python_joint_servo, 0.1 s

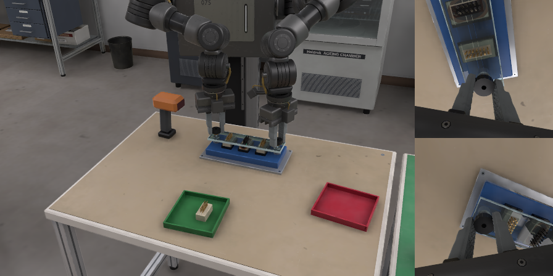R joints 103 -7 -109 77 -73 17 153, 529 27 75, 0 0 -100, -37 93 0, 26. L joints 113 19 -131 91 -57 21 -148, 574 216 74, 0 0 -100, -78 62 0, 26. Torso joints 619. Camera 1684 246 744, -84 -18 -51, -18 98 -5
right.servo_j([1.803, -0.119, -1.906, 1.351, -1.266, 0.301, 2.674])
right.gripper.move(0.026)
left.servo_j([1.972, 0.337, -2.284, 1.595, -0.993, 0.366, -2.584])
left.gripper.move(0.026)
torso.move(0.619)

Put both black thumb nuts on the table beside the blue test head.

right.servo_j([1.832, -0.127, -1.956, 1.365, -1.211, 0.335, 2.364])
right.gripper.move(0.000)
left.servo_j([1.946, 0.356, -2.227, 1.584, -1.049, 0.347, -2.273])
left.gripper.move(0.000)
